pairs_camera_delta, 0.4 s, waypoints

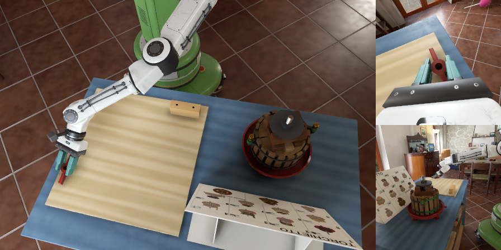R -440 157 1052, -35 92 20, -88 -39 26, 36. Base. Camera 1014, -5 -47 -88

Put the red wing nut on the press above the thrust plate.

position x=+4 y=-7 z=-13 grip=-36 | base forward=+0 left=+0 turn_left=+0.0
